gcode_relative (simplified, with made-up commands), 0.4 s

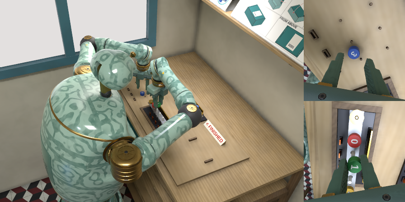R 419 152 104, -1 -1 -100, 95 32 -1, 22. L 421 344 65, -1 -1 -100, 77 -64 0, 37. Base. Camera -89 -834 1080, 33 68 -65, 91 -41 2

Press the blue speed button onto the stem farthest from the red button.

T1 G91 G1 X-0.6 Y1.0 Z-6.7 A0.0 B0.0 C0.0 S0.0
